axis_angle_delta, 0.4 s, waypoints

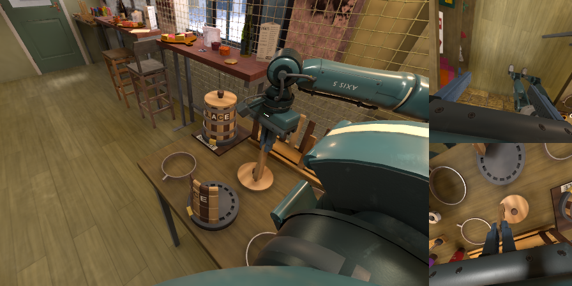R 277 -422 1078, 0 -1 -100, 99 -17 0, 7. L 372 412 1297, 0 0 -100, 0 -100 0, 110. Base. Head -43 41. Camera 91 -57 1424, 55 -51 -66, -68 -73 0

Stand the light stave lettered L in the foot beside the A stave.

right position: 6.2 7.3 -0.3; rotation: 0.01 0.00 1.00 36.7; gripper: 0.0
left position: 0.0 0.0 0.0
base: 0.0 0.0 0.0
head: 0.1 0.0
